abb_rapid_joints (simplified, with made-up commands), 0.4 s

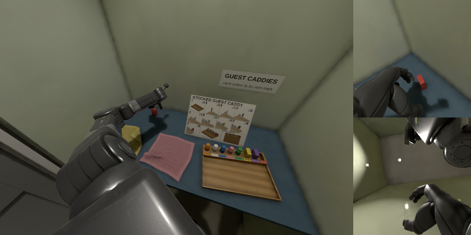R joints -37 12 9 139 13 57 -17, 242 -258 443, 83 -10 55, -52 24 82, 50, tips 15 14 124, 24 79 125, 6 80 125, -10 40 66, -22 39 59. L joints 20 65 -18 73 26 -80 113, 412 702 135, 31 10 -95, 32 -95 1, 65, tips 15 -7 124, 24 -87 126, 7 -87 126, -10 -40 66, -22 -39 59. Torso joints 391. Base. Head 48 43. Camera 45 66 689, 49 54 -68, 74 -67 0
T_ROB_R: MoveAbsJ [-37.0,12.4,8.6,139.2,12.9,56.6,-16.6], v10, fine, tool0;
T_ROB_R: g_MoveTo 50.2;
T_ROB_R: Set_thumb [14.5,14.4,124.1];
T_ROB_R: Set_index [23.5,79.5,125.4];
T_ROB_R: Set_middle [6.3,79.6,125.0];
T_ROB_R: Set_ring [-9.7,40.2,66.1];
T_ROB_R: Set_little [-21.5,39.3,59.4];
T_ROB_L: MoveAbsJ [20.1,65.1,-18.5,73.4,26.1,-79.6,113.0], v10, fine, tool0;
T_ROB_L: g_MoveTo 65.0;
T_ROB_L: Set_thumb [14.9,-6.8,124.2];
T_ROB_L: Set_index [23.8,-86.7,125.6];
T_ROB_L: Set_middle [6.9,-86.9,125.5];
T_ROB_L: Set_ring [-10.0,-40.4,65.8];
T_ROB_L: Set_little [-21.6,-39.1,59.4];
Set_torso [390.7];
Set_base [0.0,0.0,0.0];
Set_head [48.0,42.6];

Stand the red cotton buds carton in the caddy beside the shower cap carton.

T_ROB_R: MoveAbsJ [-37.4,12.6,9.4,139.0,13.6,57.1,-16.2], v200, fine, tool0;
T_ROB_R: Set_thumb [14.6,14.1,124.1];
T_ROB_R: Set_index [23.3,79.3,124.7];
T_ROB_R: Set_ring [-9.7,40.2,66.2];
T_ROB_R: Set_little [-21.4,39.3,59.5];
T_ROB_L: MoveAbsJ [19.6,65.5,-18.3,74.8,26.2,-80.4,113.6], v200, fine, tool0;
T_ROB_L: g_MoveTo 64.7;
T_ROB_L: Set_thumb [15.0,-6.8,124.2];
T_ROB_L: Set_index [23.8,-86.3,125.6];
T_ROB_L: Set_middle [6.8,-87.1,125.6];
T_ROB_L: Set_ring [-10.0,-40.6,66.2];
T_ROB_L: Set_little [-20.7,-38.6,59.4];
Set_base [18.0,69.0,0.6];
